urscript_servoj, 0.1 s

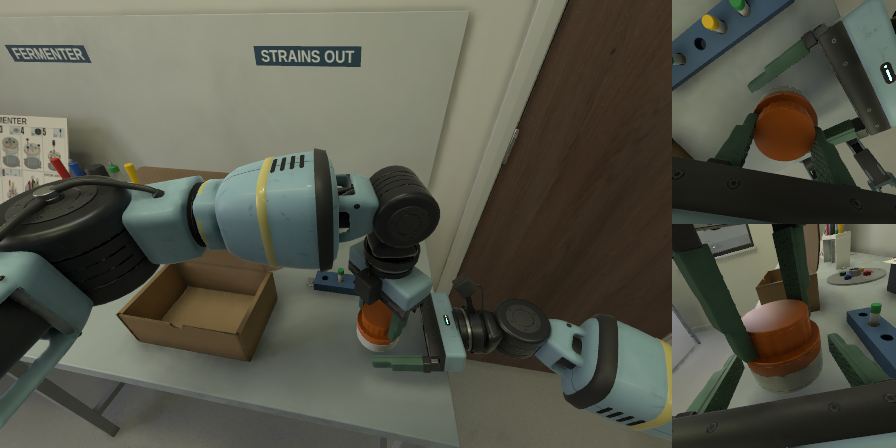R joints 78 54 -68 112 139 -31 99, 462 -71 878, 10 98 -18, 100 -10 0, 94. L joints 126 2 -90 87 95 -90 -149, 462 -69 916, 1 0 -100, -81 -59 -1, 57. Torso joints 358. Base. Head 0 36. Camera 218 0 1275, 81 0 -59, 0 -100 0
servoj([1.3535, 0.9458, -1.1817, 1.9522, 2.4306, -0.5397, 1.7353]) # right
rq_move(37) # right
servoj([2.1964, 0.0385, -1.5737, 1.5250, 1.6551, -1.5757, -2.5962]) # left
rq_move(124) # left
set_torso([0.358])
set_base([0.000, 0.000, 0.0000])
set_head([0.0025, 0.6290])

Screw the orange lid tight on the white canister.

servoj([1.3503, 0.9489, -1.1765, 1.9496, 2.4352, -0.5489, 1.7299]) # right
servoj([2.2004, 0.0388, -1.5695, 1.5248, 1.6586, -1.5794, -2.5941]) # left
rq_move(153) # left
set_base([0.000, 0.000, -0.0004])
